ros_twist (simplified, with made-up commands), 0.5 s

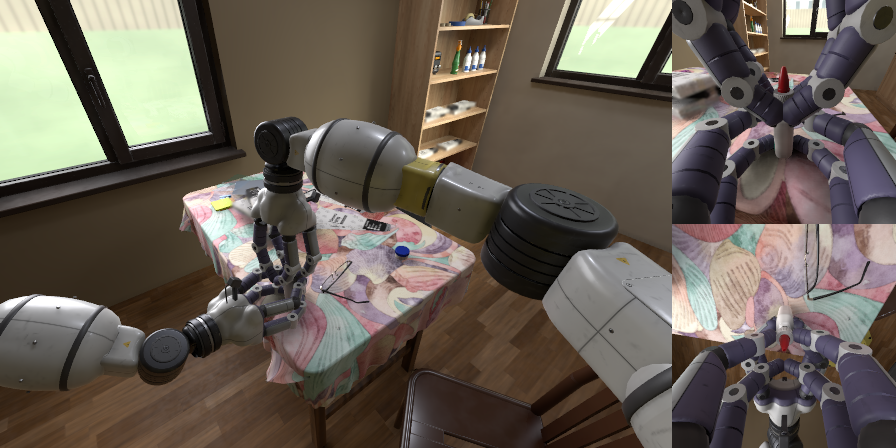R 702 229 116, -9 6 -99, -52 -85 0, 22, tips 28 -23 234, 29 25 234, -29 10 233, -29 -10 234. L 717 217 45, 83 -53 -21, -54 -84 0, 25, tips 29 24 233, 29 -26 233, -29 -25 233, -29 25 233. Camera 159 13 660, 81 12 -57, 15 -99 0

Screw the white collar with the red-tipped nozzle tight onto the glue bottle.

right_twist: {linear: {x: 0.000, y: 0.000, z: 0.000}, angular: {x: 0.00, y: 0.00, z: 0.00}}
right_gripper: {position: 0.050}
right_thumb: {thumb_x: 0.000, thumb_y: -0.045, thumb_z: 0.007}
right_index: {index_x: 0.002, index_y: 0.065, index_z: 0.011}
right_middle: {middle_x: 0.000, middle_y: 0.073, middle_z: 0.013}
right_ring: {ring_x: 0.000, ring_y: -0.073, ring_z: 0.013}
left_twist: {linear: {x: 0.000, y: 0.000, z: 0.000}, angular: {x: 0.00, y: 0.00, z: 0.00}}
left_gripper: {position: 0.010}
left_thumb: {thumb_x: 0.000, thumb_y: 0.000, thumb_z: 0.000}
left_index: {index_x: 0.000, index_y: 0.000, index_z: 0.000}
left_middle: {middle_x: 0.000, middle_y: 0.000, middle_z: 0.000}
left_ring: {ring_x: 0.000, ring_y: 0.000, ring_z: 0.000}
